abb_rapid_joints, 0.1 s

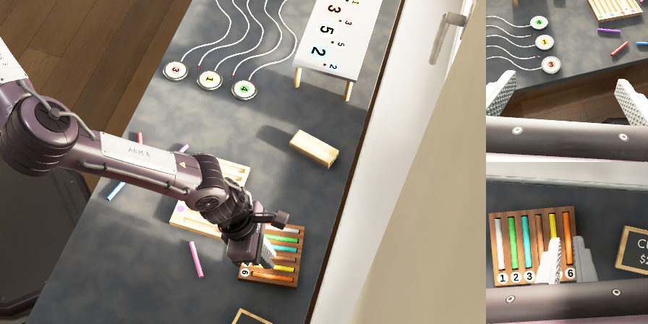R joints 31 74 -66 65 -29 -9 -69, 454 -649 834, 36 -27 -89, -59 -81 1, 13. L joints 6 54 -34 125 -41 -15 -134, 401 50 990, 34 -71 -62, -90 -43 -1, 110. Torso joints 838. Camera 86 -1178 2135, 27 48 -83, 89 -45 3
T_ROB_R: MoveAbsJ [30.8,74.4,-65.9,64.6,-29.0,-9.3,-68.6], vmax, fine, tool0;
T_ROB_R: g_MoveTo 13.2;
T_ROB_L: MoveAbsJ [6.1,54.4,-33.7,124.7,-40.7,-15.4,-133.7], vmax, fine, tool0;
T_ROB_L: g_MoveTo 110.0;
Set_torso [838.3];

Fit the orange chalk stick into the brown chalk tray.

T_ROB_R: MoveAbsJ [29.8,80.7,-64.9,73.6,-30.6,-10.7,-64.9], vmax, fine, tool0;
T_ROB_L: MoveAbsJ [6.2,54.3,-33.7,124.6,-40.9,-15.4,-133.7], vmax, fine, tool0;
